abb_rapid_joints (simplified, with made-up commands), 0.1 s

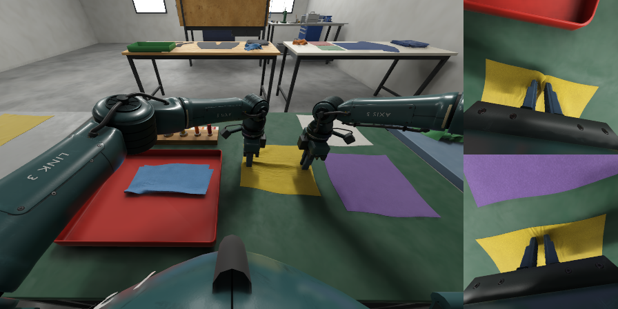R joints 105 42 -122 88 -77 69 -46, 510 -257 14, -1 0 -100, -100 7 1, 14. L joints 91 -5 -104 55 -81 79 145, 525 -62 14, 0 0 -100, 100 -7 0, 15. Torso joints 318. Base. Head 0 43. Camera 112 0 432, 73 0 -68, 0 -100 0
T_ROB_R: MoveAbsJ [104.6,42.5,-121.6,88.1,-77.3,69.4,-45.7], v10, fine, tool0;
T_ROB_R: g_MoveTo 14.0;
T_ROB_L: MoveAbsJ [91.1,-5.3,-103.9,54.8,-80.9,79.3,145.0], v10, fine, tool0;
T_ROB_L: g_MoveTo 15.2;
Set_torso [318.5];
Set_base [0.0,0.0,0.0];
Set_head [0.1,43.0];

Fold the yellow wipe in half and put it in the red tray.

T_ROB_R: MoveAbsJ [104.4,42.5,-121.7,88.0,-77.3,69.4,-45.8], v20, fine, tool0;
T_ROB_R: g_MoveTo 13.7;
T_ROB_L: MoveAbsJ [90.9,-5.3,-104.0,54.9,-80.9,79.2,145.0], v20, fine, tool0;
T_ROB_L: g_MoveTo 14.7;
Set_base [0.0,0.2,0.0];
